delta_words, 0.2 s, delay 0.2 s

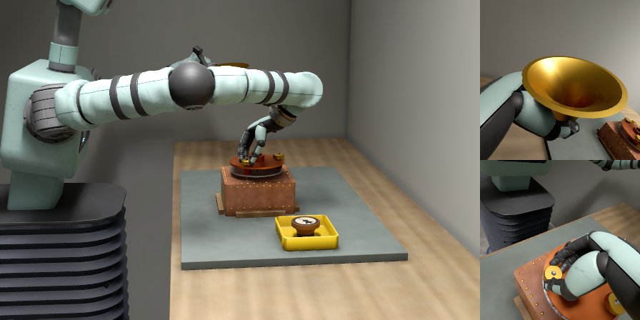R 14 382 1505, -34 89 -32, -52 10 85, 17, tips 11 23 104, 20 52 105, 4 52 103. L -23 284 1970, 9 31 -95, -100 0 -9, 27, tips 13 -19 105, 20 -58 105, 5 -60 105. Base. Camera 1363, 0 25 97, 100 1 0

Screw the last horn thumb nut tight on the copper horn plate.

R down 2 near 1 cw 1 close 12t499499500i500500500 L right 0 tipaway 0 close 15t501487497i499506499m500507498 B500500500
